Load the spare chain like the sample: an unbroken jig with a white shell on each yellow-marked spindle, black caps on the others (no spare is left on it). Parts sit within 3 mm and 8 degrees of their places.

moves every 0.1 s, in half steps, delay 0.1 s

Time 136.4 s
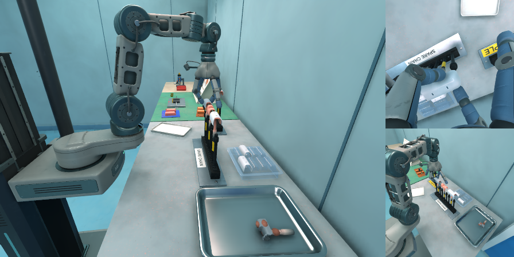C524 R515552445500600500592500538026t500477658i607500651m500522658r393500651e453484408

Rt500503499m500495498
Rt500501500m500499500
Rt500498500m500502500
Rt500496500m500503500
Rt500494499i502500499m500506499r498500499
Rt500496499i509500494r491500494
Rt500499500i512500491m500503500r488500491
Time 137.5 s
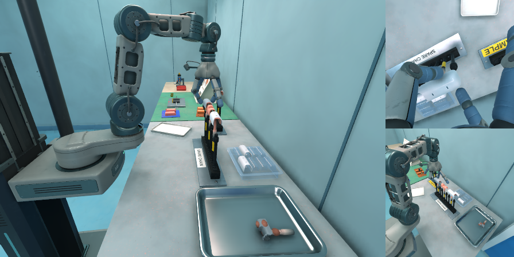C524 R515552445500600500592500538038t500472658i620500642m500529658r380500642e453484408

Ri502500498r498500498
hold
hold
R500486500
R500470500t500503500m500497500
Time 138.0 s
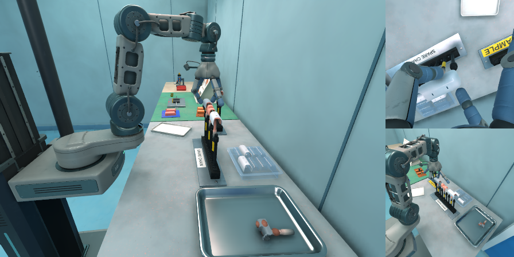C524 R515551445500600500592500538038t500472658i624500638m500529658r376500638e453484408

R505454495t500512500m500487500
R510446487500502500500t500510500m500489500
R525458472500506500500t500509496i499500501m500485494r501500501
R542482454500510500500t500504500i500500499m500496500r500500499
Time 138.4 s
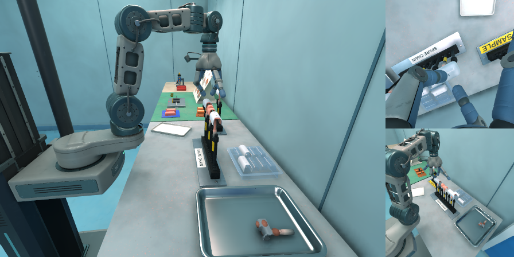C524 R516542443500600500593500537017t500482658i624500638m500518658r376500638e453484407

R561510437500514500500t500509496i499500501m500486493r501500501
R571530426500516500500t500498501m500503502
R573544423500518500500t500503499m500495498
R571552422500518500500t500496503i501500499m500506504r499500499
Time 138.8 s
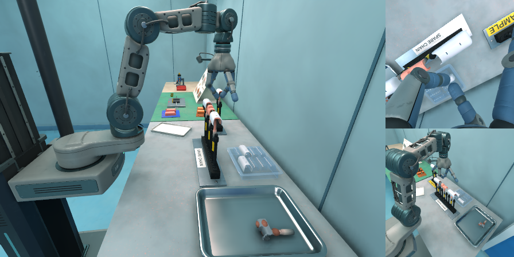C524 R529545430500600500596500528005t500486655i623500639m500511655r377500639e461485405

R571558424500518500500t500501499i500500499m500498499r500500499
R568562428500518500500t500498501i501500499m500505502r499500499
R566566432500518498500
R561572433498516498500
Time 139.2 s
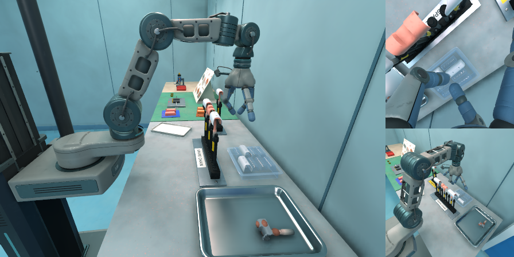C524 R544557414499600500599501515008t500486656i624500638m500513656r376500638e472490400

R554572444498512498500
R541570456
R526556476
R510542489500500498500
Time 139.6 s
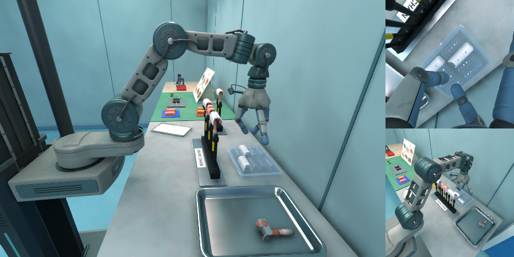C524 R554572403499600500600501508011t500485657i624500638m500515657r376500638e483496395

R502524500
hold
hold
R498500500
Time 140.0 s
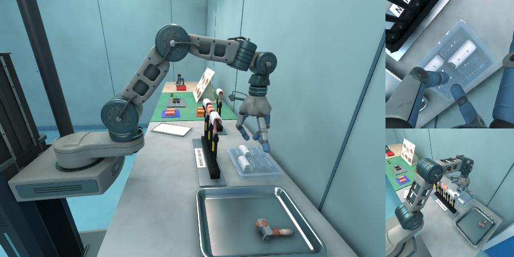C524 R555576403500600500600500508012t500485657i624500638m500515657r376500638e485497395

hold
R500500500
R502506500
R502524502500496500500
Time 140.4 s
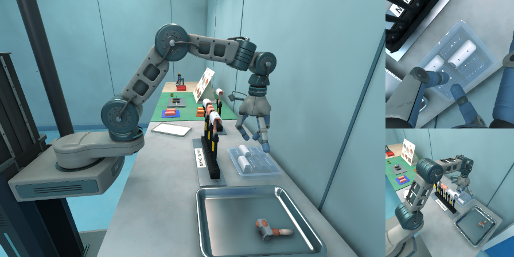C524 R555576403500600500600500508012t500485657i624500638m500515657r376500638e484497395

R502544502500494500500
R502560502500494500500
R502564500500496500500
R502558500
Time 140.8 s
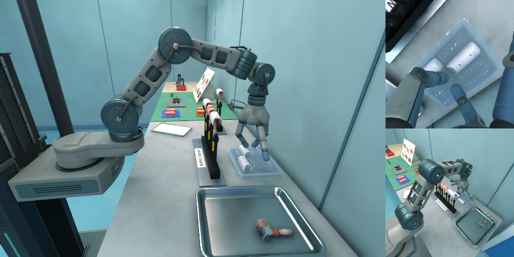C524 R555586403500600500599500511012t500485657i624500638m500515657r376500638e487499395

R500544500
R498522500
R500506500
hold
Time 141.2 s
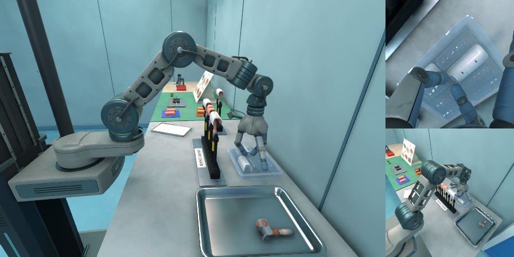C524 R555594403500600500599500512012t500485657i624500638m500515657r376500638e489501395

hold
R498500514
R496500528
R496500536
R497500530
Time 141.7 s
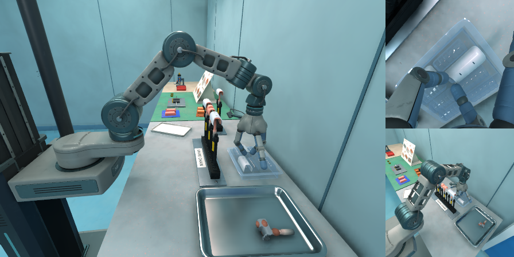C524 R555594406500600500599500512012t500485657i624500638m500515657r376500638e489501397

R497500520
R498498510t500493500m500507500
R499492506t500488500m500513500
R499488508500496500500m500511500
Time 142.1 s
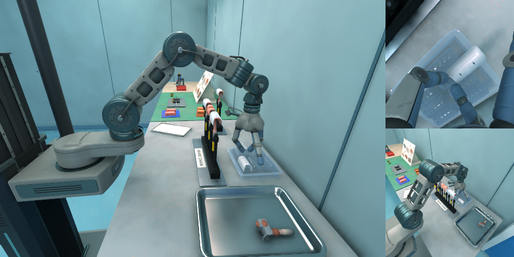C524 R554594411500600500599500512014t500483657i624500638m500517657r376500638e489501399

R498486528500484500500
R494490550500472500500
R492496564500466500500
R492502562500466500500
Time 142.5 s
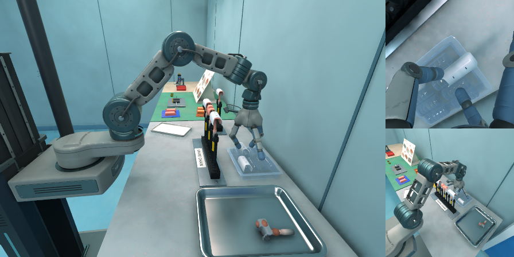C524 R554591416500600500597500522035t500473657i624500638m500527657r376500638e488501402

R495510542500470500500
R498516522500478500500
R499518506
R500518500
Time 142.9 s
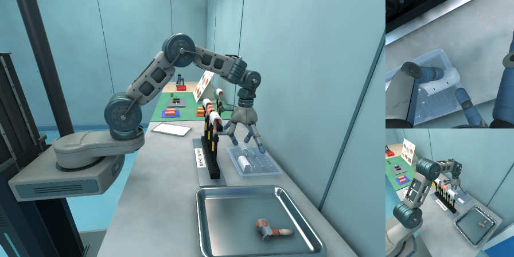C524 R552593426500600500591500543036t500473657i624500638m500528657r376500638e488502407

R500516500
R500510500
R500504500
R500502500500498500500
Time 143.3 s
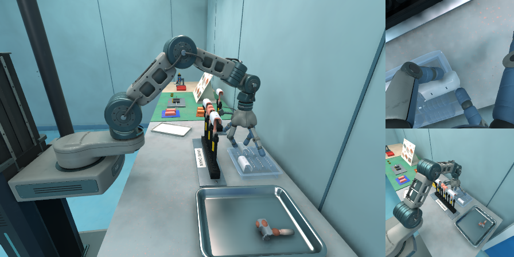C524 R552596426500600500590500543036t500473657i624500638m500528657r376500638e489503407

Rt500504500m500496500
hold
Rt500504500m500496500
Rt500504500m500496500
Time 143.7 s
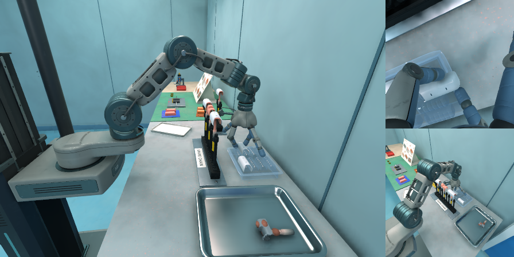C524 R552597426500600500590500544030t500476657i624500638m500525657r376500638e489503407

Rt500499500m500501500
Rt500502499i498500502m500496498r502500502
Rt500503498i494500505m500494497r506500505
Ri493500506r507500506
Ri493500506r507500506
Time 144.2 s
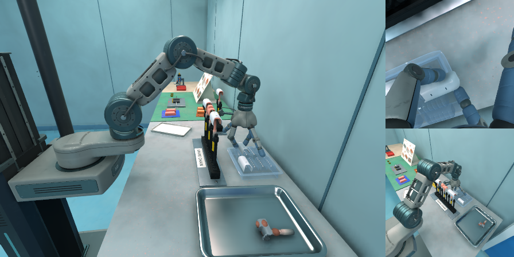C524 R552597426500600500590500544027t500477657i622500640m500523657r378500640e489503407

Rt500503499i493500505r507500505
Ri494500504r506500504
Rr504500503
R500500500i495500503m500496499r505500503
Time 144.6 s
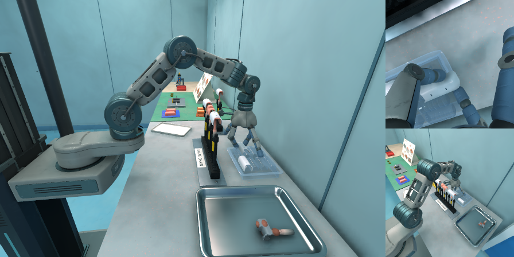C524 R552596426500600500590500544027t500477657i613500647m500523657r385500646e489503407

Rt500501499i499500501m500498499r502500502
Rt500499500i502500499m500501500r499500499
Rt500497500m500502500r499500499
Rm500503500r499500499
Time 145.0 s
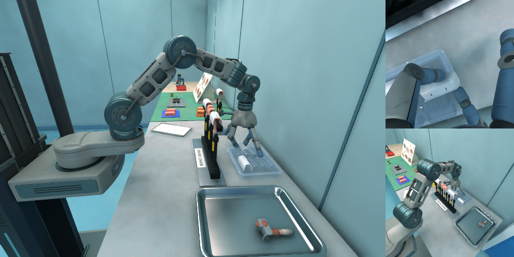C524 R552596426500600499590500544028t500477657i611500648m500524657r386500646e489503407

Rm500502500
Rm500501500
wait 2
Rt500503501i511500491m500496501r491500493
hold
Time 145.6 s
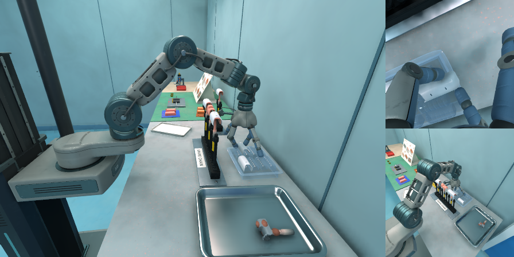C524 R552597426500600500590500544033t500474657i613500647m500526657r385500645e489503407

Rt500504500m500496500
Rt500501499m500498499
Rt500504498i499500501m500494497r501500501
Ri495500504m500493497r504500504
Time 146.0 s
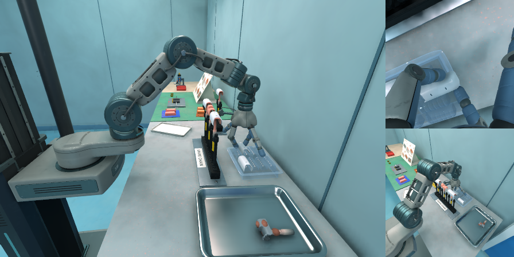C524 R552596426500600500590500544028t500477658i623500639m500524658r376500639e489503407

Ri494500505r506500505
Ri493500506r506500505
Ri493500505r505500504
Ri494500505r506500505
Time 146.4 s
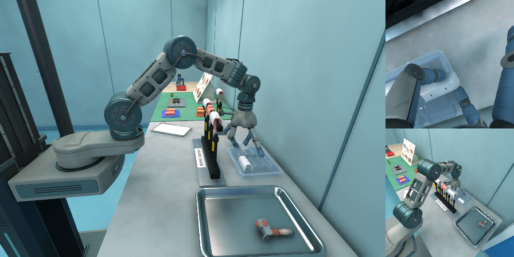C524 R553597426500600500590500544026t500477657i618500644m500523657r382500643e489503407

hold
Ri496500502
R500488500i501500499r501500500
R500472500i501500499
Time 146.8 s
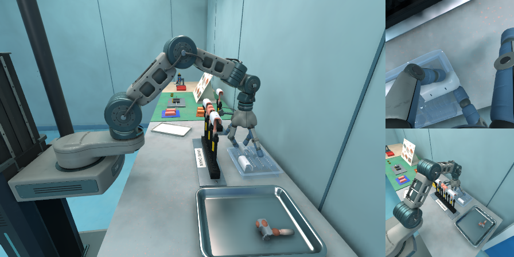C524 R553596426500600499590500544026t500477657i612500648m500523657r385500646e489503407

R498446500i497500502
R494422499502502500500
R484402499500504500500
R474394498500506500500
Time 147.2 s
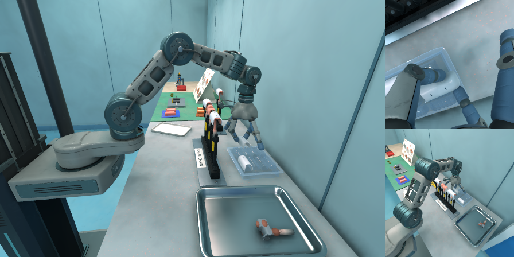C524 R552586426500600500590500544026t500477657i610500649m500523657r386500647e486500406

R462392498500506500500
R454394495500506502500
R446398495500506502500
R438404494500506502500
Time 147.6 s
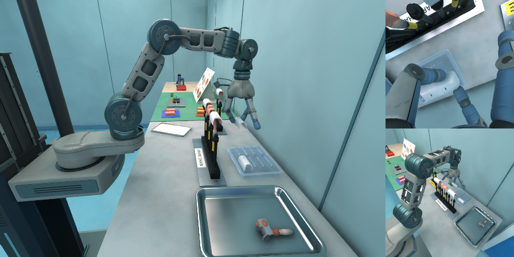C524 R545564425501600500592499540026t500477657i608500650m500523657r386500647e476492404

R430410495500506502500
R424414494500504502500
R422430494500504502500
R422450494500504502500
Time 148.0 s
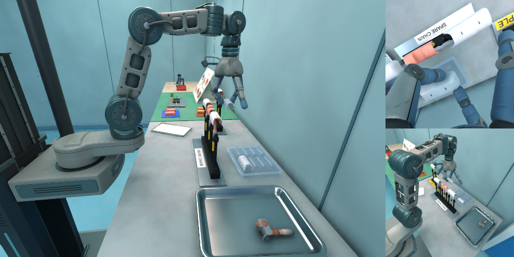C524 R531544424501600500593499536026t500477657i608500650m500523657r386500647e462485401

R436480494
R456512497
R476532498
R490536500
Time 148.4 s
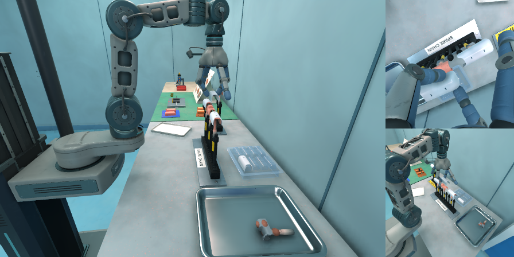C524 R518539422501600500594499535026t500477657i608500650m500523657r386500647e450483398

R498526500
R500512500
hold
hold
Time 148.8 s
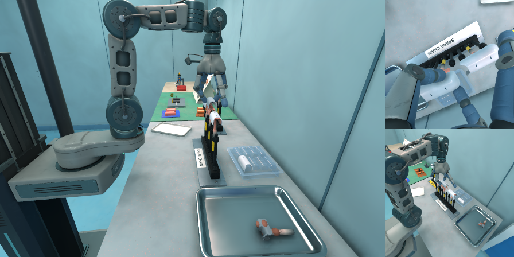C524 R517545422500600500594500535026t500477657i608500650m500523657r386500647e449482397

hold
hold
R502504500
R502506500
R502508500
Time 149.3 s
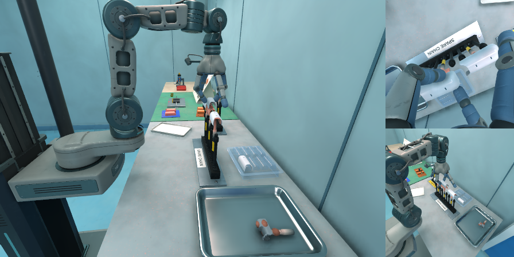C524 R517545422500600500594500535026t500477657i608500650m500523657r386500647e449482397

R500508500
R500508500
R500508500
R500508500
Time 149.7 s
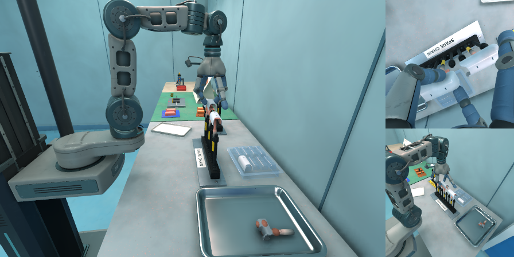C524 R517547422500600500594500535026t500477657i608500650m500523657r386500647e449482397

R500510500
R500510500
R500510500
R500510500
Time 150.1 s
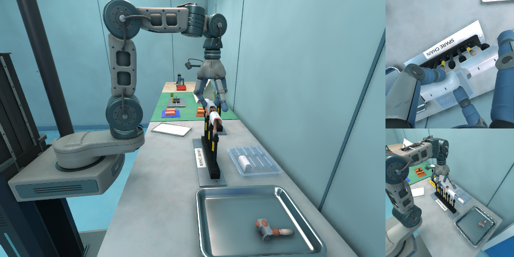C524 R517549423500600500594500535026t500477657i608500650m500523657r386500647e449482397

R500512500
R500512500
R498510500
hold
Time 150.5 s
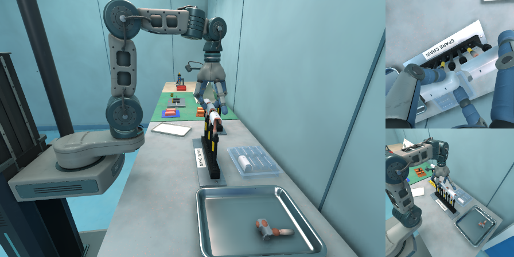C524 R517551423500600500594500535026t500477657i608500650m500523657r386500647e449482398

hold
Ri499500500m500495498
Rt500502499m500498499
Rt500499500i501500500m500501500
Rt500497500i501500500m500502500
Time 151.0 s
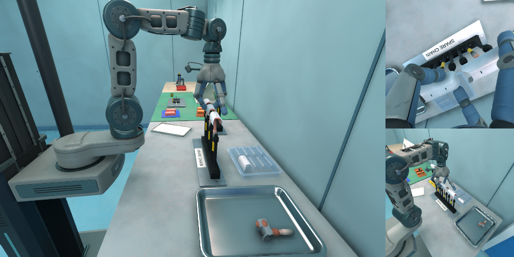C524 R517552423500600500594500535027t500477657i607500651m500523657r386500647e449482397

Rt500496500m500503500
Rm500503500
Ri506500495r496500497
Rt500499500i509500493m500502500r493500495
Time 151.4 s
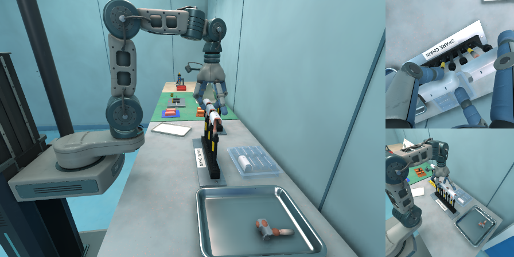C524 R517552423500600500594500535034t500473657i608500650m500526657r386500646e449482397

Ri511500491
Ri510500492r494500495
hold
Ri504500496r497500497
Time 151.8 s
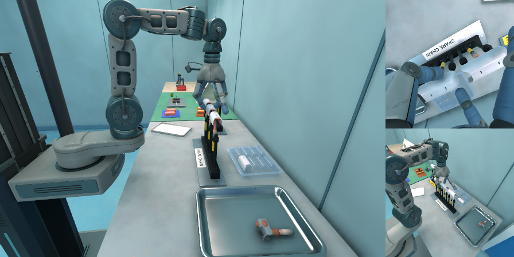C524 R517552423500600500594500535036t500472657i620500641m500528657r379500641e449482397

Ri503500498r498500498
hold
R500496500
R500480500
R498460500
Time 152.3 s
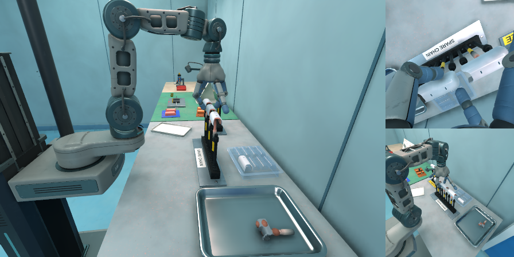C524 R517551423500600500594500535036t500472657i624500638m500528657r376500638e449482397

R490446498
R476444498t500492500m500508500
R452454496t500480500m500519500
R430470495m500518500
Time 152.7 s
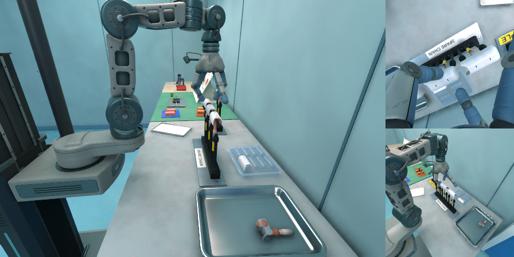C524 R514541422500600500594500535040t500471657i624500638m500529657r376500638e447482397

R418486495t500489500
R416496495
R416504495e426512484
R422506496
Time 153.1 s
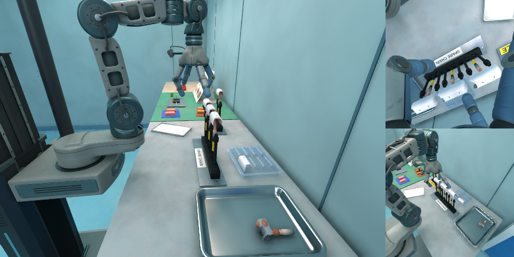C524 R499537421501600500594499534074t500453657i624500638m500547658r376500638e433483393

R438508496
R458506497
R478504498
hold
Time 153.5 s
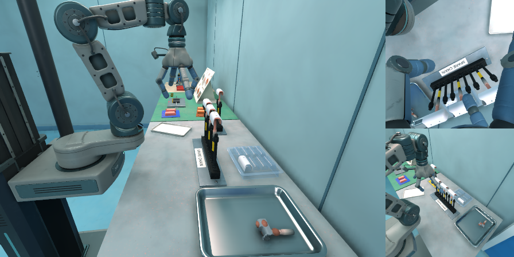C524 R485539420501600500594499535075t500453657i624500638m500547657r376500638e421486389

hold
hold
hold
hold
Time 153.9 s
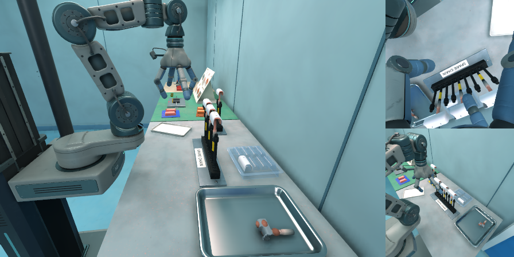C524 R484539420500600500594500535075t500453657i624500638m500547657r376500638e420486389

hold
hold
hold
hold
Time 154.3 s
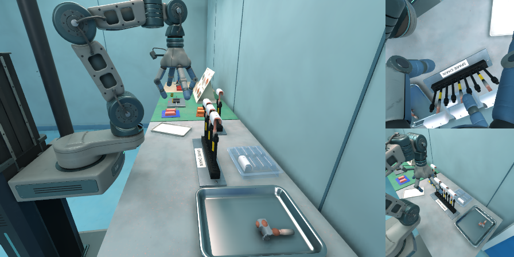C524 R484539420500600500594500535075t500453657i624500638m500547657r376500638e420486389

hold
hold
hold
hold
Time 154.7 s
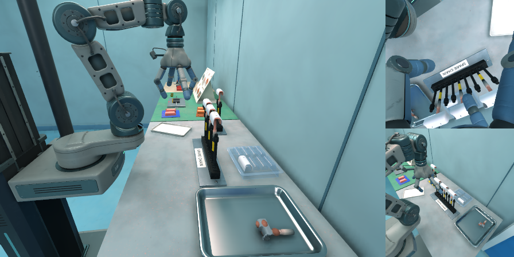C524 R484539420500600500594500535075t500453657i624500638m500547657r376500638e420486389

done
